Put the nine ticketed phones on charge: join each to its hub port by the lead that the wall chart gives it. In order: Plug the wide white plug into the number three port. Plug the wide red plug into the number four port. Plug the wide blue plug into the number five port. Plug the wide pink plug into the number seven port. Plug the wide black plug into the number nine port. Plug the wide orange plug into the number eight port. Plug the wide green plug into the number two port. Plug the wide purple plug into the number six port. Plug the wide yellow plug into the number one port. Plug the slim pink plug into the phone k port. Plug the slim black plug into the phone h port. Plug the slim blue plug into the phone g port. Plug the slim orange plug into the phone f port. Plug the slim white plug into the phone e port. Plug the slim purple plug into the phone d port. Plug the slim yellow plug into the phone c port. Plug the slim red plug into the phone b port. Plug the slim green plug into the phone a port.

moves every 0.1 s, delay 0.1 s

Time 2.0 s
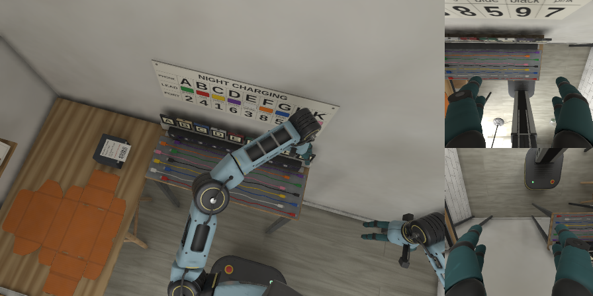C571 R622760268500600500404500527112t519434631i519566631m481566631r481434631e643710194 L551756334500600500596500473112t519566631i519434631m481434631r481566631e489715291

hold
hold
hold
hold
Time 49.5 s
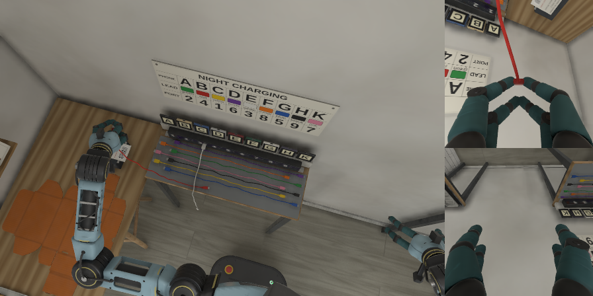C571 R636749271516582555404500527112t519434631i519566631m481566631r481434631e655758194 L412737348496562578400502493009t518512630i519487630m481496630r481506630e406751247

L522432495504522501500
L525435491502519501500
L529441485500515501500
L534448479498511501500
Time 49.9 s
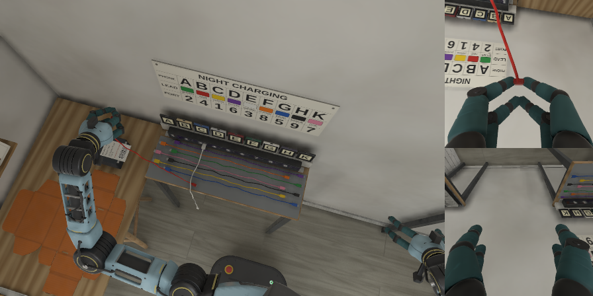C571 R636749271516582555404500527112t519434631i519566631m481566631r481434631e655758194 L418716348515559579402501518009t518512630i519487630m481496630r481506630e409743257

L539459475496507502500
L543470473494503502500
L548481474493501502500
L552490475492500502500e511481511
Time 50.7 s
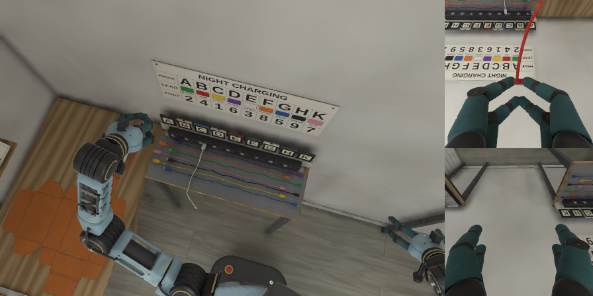C571 R636749271516582555404500527112t519434631i519566631m481566631r481434631e655758194 L447699334520569569404500528009t518512630i519487630m481496630r481506630e417729267

L553505480491500502500
L549510482491500502500e513484508
L543519485491500502500e508490504
L538530487491500502500
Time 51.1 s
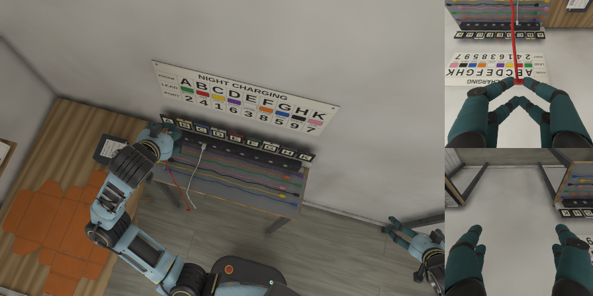C571 R636749271516582555404500527112t519434631i519566631m481566631r481434631e655758194 L462700328518575563404500528009t518512630i519487630m481496630r481506630e422724271

L532543490492500502500
L527556493492500501500
L522566496493500501500
L516572499493500501500
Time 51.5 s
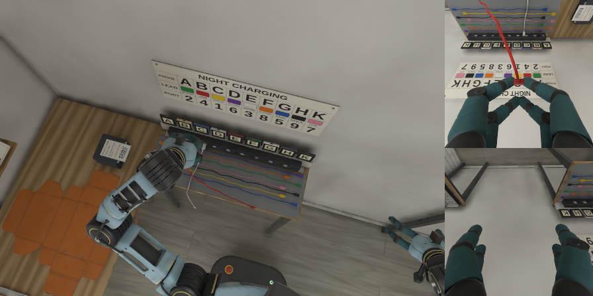C571 R636749271516582555404500527112t519434631i519566631m481566631r481434631e655758194 L475709324516581557404499528009t518512630i519487630m481496630r481506630e422725272

L511574501494500501500
L508574502495500500500
L505574503496500500500
L504573505
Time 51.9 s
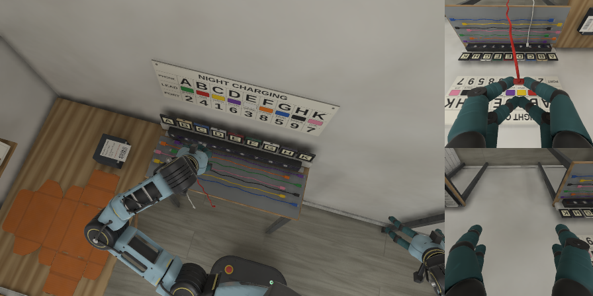C571 R636749271515582555404500527112t519434631i519566631m481566631r481434631e655758194 L480734324514585551404499527009t518512630i519487630m481496630r481506630e417734270

L503573506
L502572507500500500500
L502572508
L502572508501500499500
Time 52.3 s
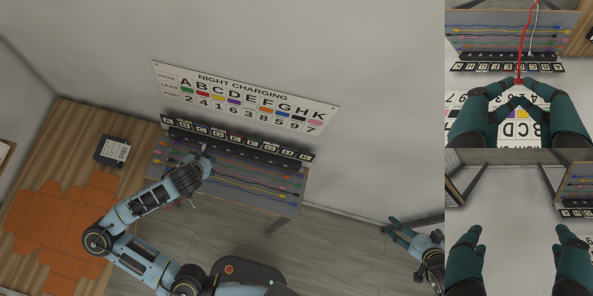C571 R636749271515582555404500527112t519434631i519566631m481566631r481434631e655758194 L482758327514586549404500527009t518512630i519487630m481496630r481506630e413742266

L502572508
L502572508502500499500
L502572508502501499500i500534478
L503571509503501499500
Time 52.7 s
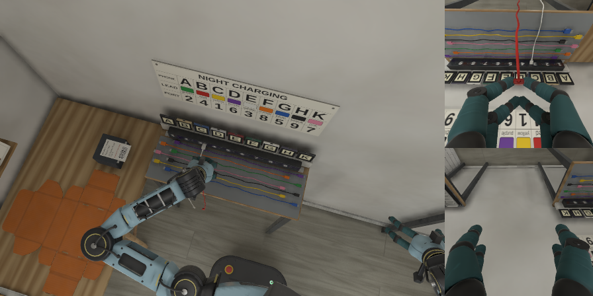C571 R636749271515582555404500527112t519434631i519566631m481566631r481434631e655758194 L482781330514585550404500527009t518512630i519487630m481496630r481506630e411747262

L504568512505500498500
L505564516508500497500
L506560522512500497500e506509513
L507555527516500496500e509509518
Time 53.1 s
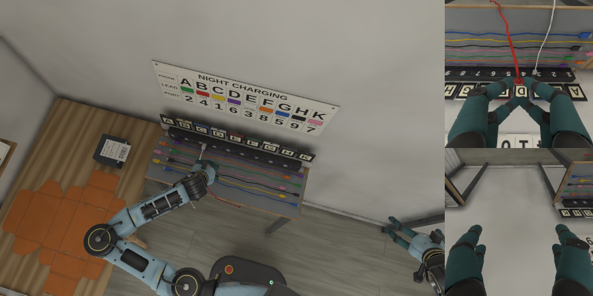C571 R636749271515582555404500527112t519434631i519566631m481566631r481434631e655758194 L484800334515583553404500527009t518512630i519487630m481496630r481506630e411750263

L508551531519500495500e512510521
L509548533521501494500
L510543531521501494500
L510537527519501495500
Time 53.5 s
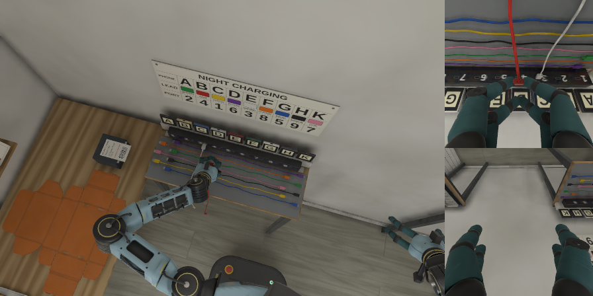C571 R636749271516582555404500527112t519434631i519566631m481566631r481434631e655758194 L486819345519570569404500526009t518512630i519487630m481496630r481506630e415754269

L508530521515501495500
L506521515511501496500
L504513510508501497500
hold
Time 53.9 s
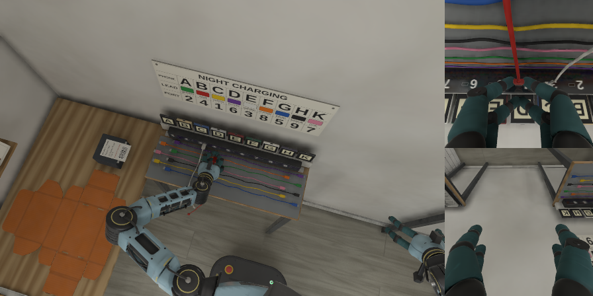C571 R636749271516582555404500527112t519434631i519566631m481566631r481434631e655758194 L489830353523556579404500527009t518512630i519487630m481496630r481506630e420760275

hold
L500501500501500500500
hold
hold
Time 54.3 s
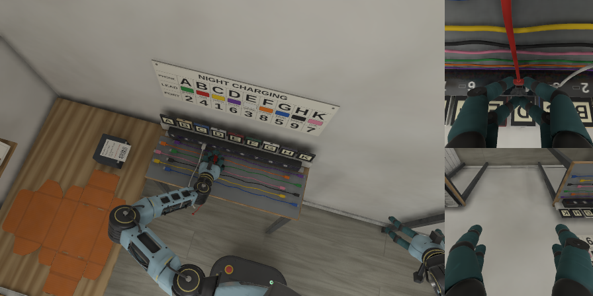C571 R636749271516582555404500527112t519434631i519566631m481566631r481434631e655758194 L490831355524553582404500528009t518512630i519487630m481496630r481506630e421761276

hold
hold
hold
hold
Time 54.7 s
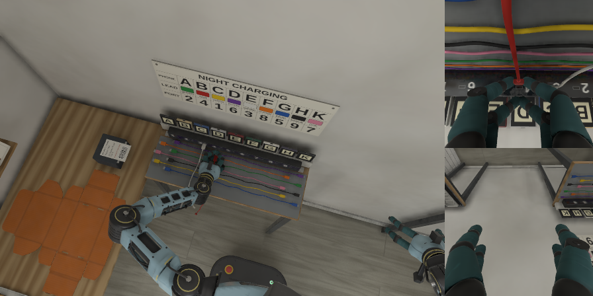C571 R636749271516582555404500527112t519434631i519566631m481566631r481434631e655758194 L490831355524553582404500528009t518512630i519487630m481496630r481506630e421761276

hold
hold
hold
hold
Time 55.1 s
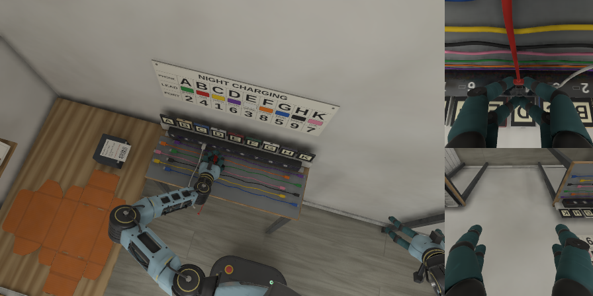C571 R636749271516582555404500527112t519434631i519566631m481566631r481434631e655758194 L490831355524553582404500528009t518512630i519487630m481496630r481506630e421761276

hold
L500498502
L501497505
L502495508
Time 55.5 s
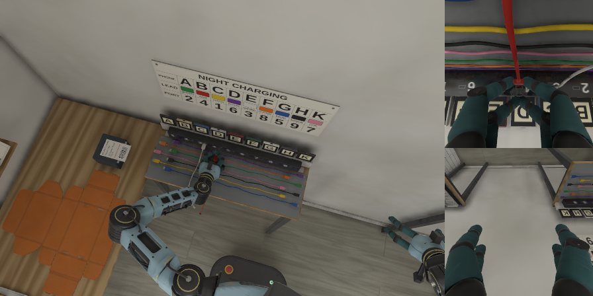C571 R636749271516582555404500527112t519434631i519566631m481566631r481434631e655758194 L490831355524553582404500528009t518512630i519487630m481496630r481506630e421761276

L503494511500499501500
L503495511
L503496510
L502497508
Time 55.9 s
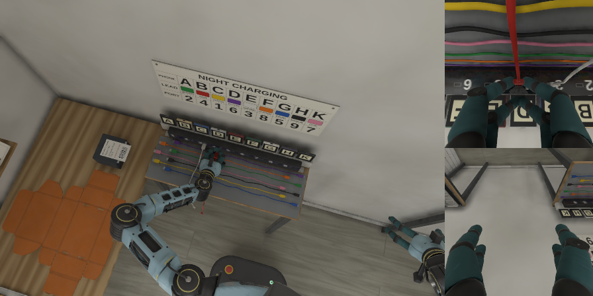C571 R636749271516582555404500527112t519434631i519566631m481566631r481434631e655758194 L490830358523553582404500527009t518512630i519487630m481496630r481506630e422761278

L501498507
L501499507
L502499506
L502500506
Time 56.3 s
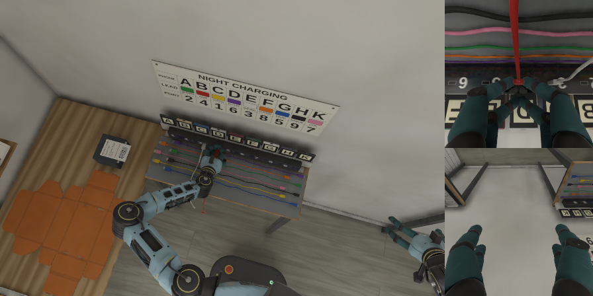C571 R636749271516582555404500527112t519434631i519566631m481566631r481434631e655758194 L491829361522553582404499527009t518512630i519487630m481496630r481506630e424761279

L502499506
L502500506
L501499506
L501500507
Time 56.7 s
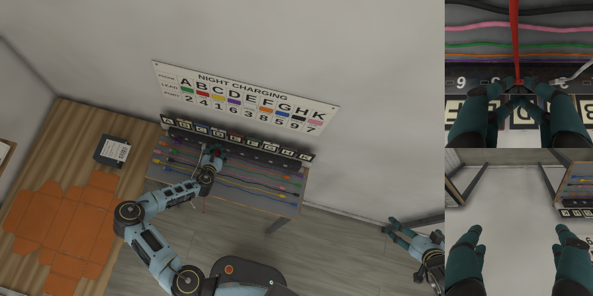C571 R636749270516582555404500527112t519434631i519566631m481566631r481434631e655758194 L492829362522553582404499527009t519512629i519487630m481496630r481506630e425762280

L501499507
L502499507
L502500508t500480490i500534477
L502500508
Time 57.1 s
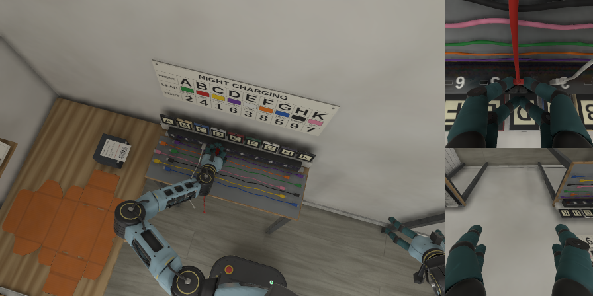C571 R636749270516582555404500527112t519434631i519566631m481566631r481434631e655758194 L492829363522554581404499527009t519512629i519487630m481496630r481506630e425762281

L502500509
hold
hold
L501499505
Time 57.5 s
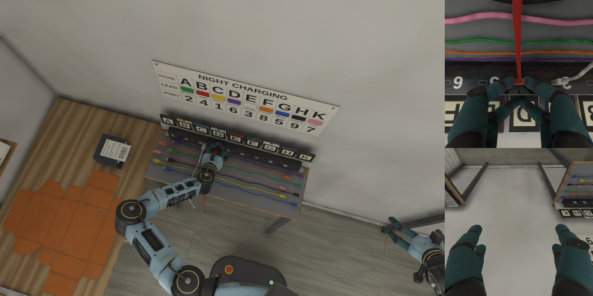C571 R636749270516582555404500527112t519434631i519566631m481566631r481434631e655758194 L492830364522554581404499527009t519513629i519488629m481496630r481506630e426762281

hold
hold
hold
L500499503
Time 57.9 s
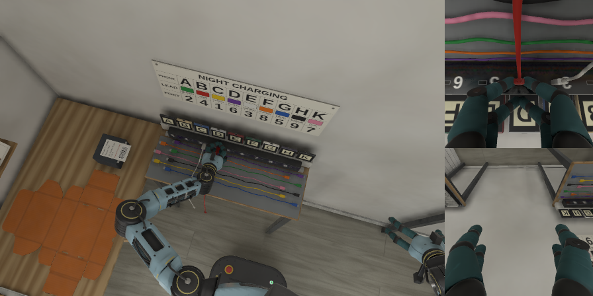C571 R636749270516582555404500527112t519434631i519566631m481566631r481434631e655758194 L492829364522554581404499527009t519513629i519488629m481496630r481506630e426762281

L500499501
L500499500
L499499498
hold
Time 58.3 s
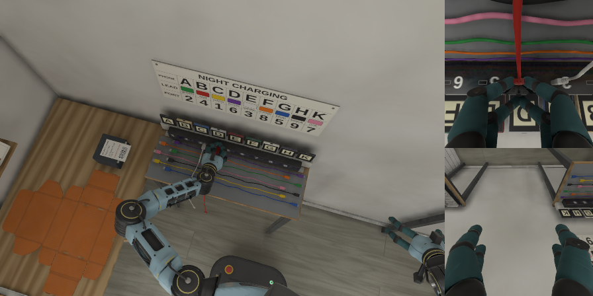C571 R636749271516582555404500527112t519434631i519566631m481566631r481434631e655758194 L492829363522554581404499527009t519513629i519488629m481496630r481506630e425762281

Lt499484493i501526485m500526483r500475483
Lt500494498i500510496m500509495r500491495
Lt500501500i500499500m500499500r500501500
Lt500503500i500497500m500497500r500503500
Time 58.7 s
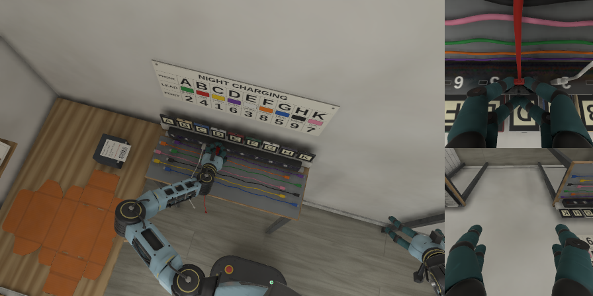C571 R636749271516582555404500527112t519434631i519566631m481566631r481434631e655758194 L492829363522553582404499527010t519513630i519487630m481496630r481506630e425762281

Lt500505500i500495500m500495500r500505500
Lt500508500i500492500m500486500r500512500
Lt500507501i500492501
Lt500502501i500497501
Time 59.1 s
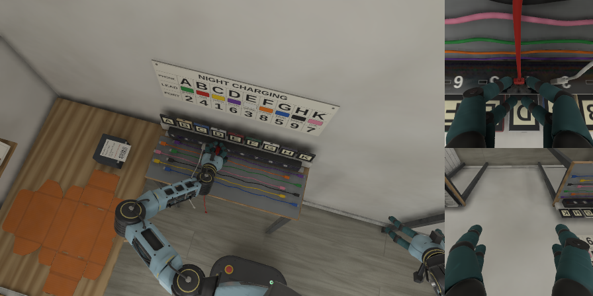C571 R636749271516582555404500527112t519434631i519566631m481566631r481434631e655758194 L492829363522553582404499527020t519519630i519482630m481490631r481512631e425762281

Li500500501
Lr500502500
Lm500499500
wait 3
L499496496
L498492493
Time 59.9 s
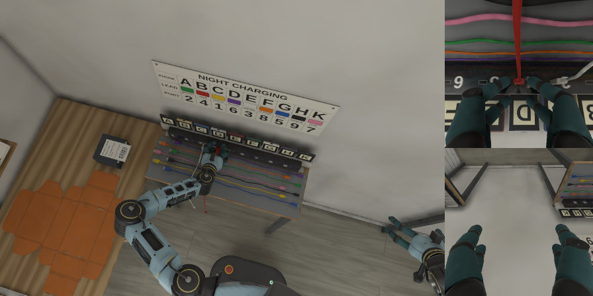C571 R636749271515582555404500527112t519434631i519566631m481566631r481434631e655758194 L492829363522553582404499527025t519521631i519479631m481480631r481520631e425762281

L495485487500499500500
L492478481499498500500
L487473476496494500500
L482471473494490500500t500495500i500505500m500504500r500496500
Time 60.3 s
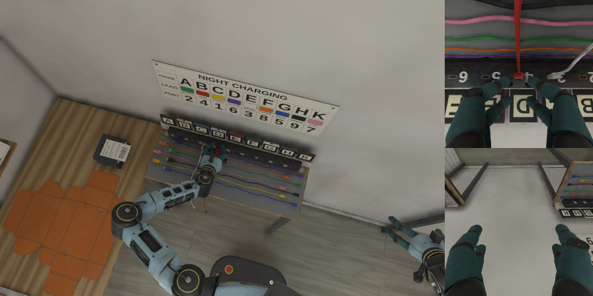C571 R636749271515582555404500527112t519434631i519566631m481566631r481434631e655758194 L491826360522553582403499526025t519521631i519479631m481480631r481520631e422760278

L478473473491486501500
L475476474490482501500i500505500m500504500r500496500
L476482478490479500500t500495500i500505500m500504500r500496500
L478489482491477499500t500495500i500505500m500504500r500496500
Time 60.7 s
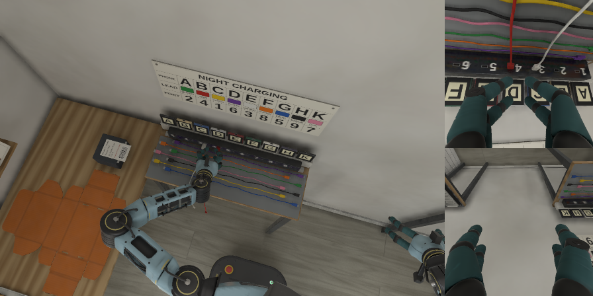C571 R636749271515582555404500527112t519434631i519566631m481566631r481434631e655758194 L484817352511560579401501513017t519516631i519484631m481483631r481517631e417756272

L480494488492476498500i500505500m500504500r500496500e503495506
L482498491494475497500t500496500i500504500m500504500r500496500
L483499493494475497500t500499500i500501500m500502500r500498500
L483500494495475497500t500494498i500509497m500508497r500492497
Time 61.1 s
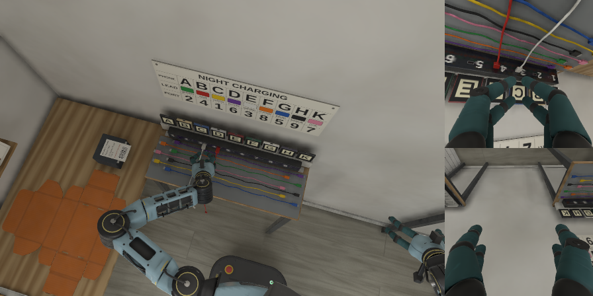C571 R636749271516582555404500527112t519434631i519566631m481566631r481434631e655758194 L477815347493567574401503488007t519511631i519489631m481487631r481513631e417754272

L483500494495475497500t500499500i500501500m500502500r500498500
L483501494495474497500t500495498i500509497m500508497r500492497
L483501494495474497500t500502501i500498501m500497501r500503501
L483501494495475497500m500498501r500501501
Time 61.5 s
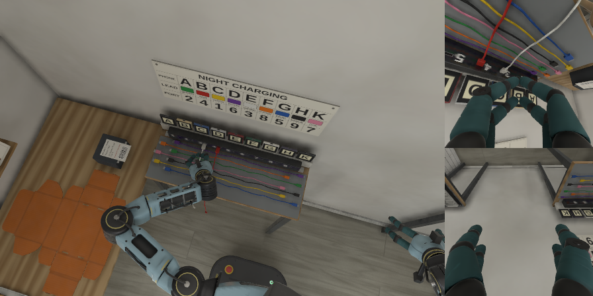C571 R636749271516582555404500527112t519434631i519566631m481566631r481434631e655758194 L471815345476571566408505461000t519508630i519493630m481492630r481508630e419754275

L483500494495475497500
L483500494495475497500m500499501
L483500494495475497500
L483501495495475497500
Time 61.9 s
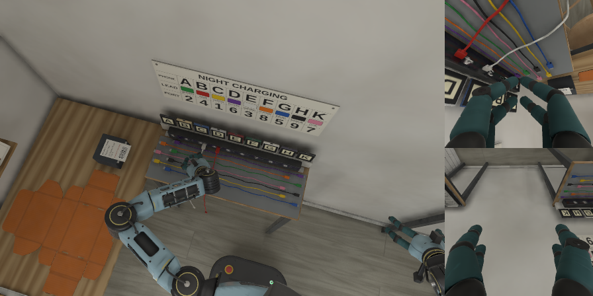C571 R636749271516582555404500527112t519434631i519566631m481566631r481434631e655758194 L466815344464575555420505440002t519510631i519491631m481490630r481509631e422755278

L482500495495475497500
L482500495495475497500e506497507
L482500494496475497500
L482501495496476497500
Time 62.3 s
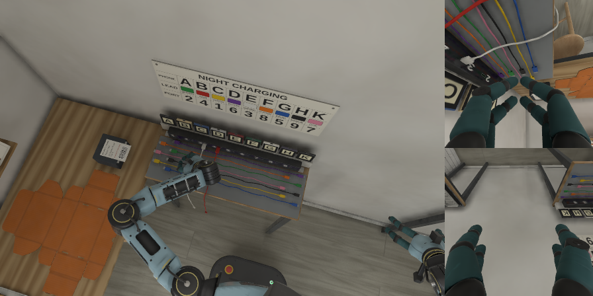C571 R636749271516582555404500527112t519434631i519566631m481566631r481434631e655758194 L460816342453580537443503418003t519510631i519491631m481490631r481509631e424755280

L479506496496478497500
L474511499496481498500
L468520503497486498500
L464526506498491499500
